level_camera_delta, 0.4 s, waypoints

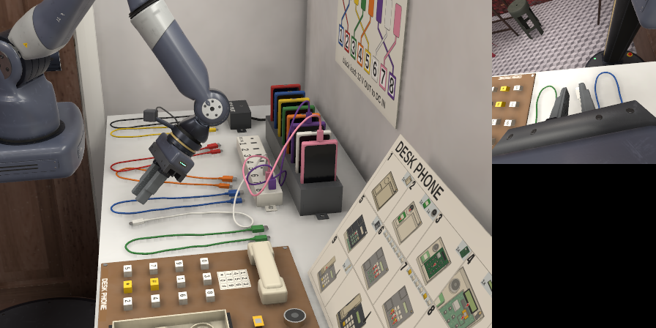R -216 667 1220, -64 72 -26, -37 0 93, 22. Base. Camera 1535, 0 44 90, 100 1 0

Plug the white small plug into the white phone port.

R498554502500499501500 B500500500
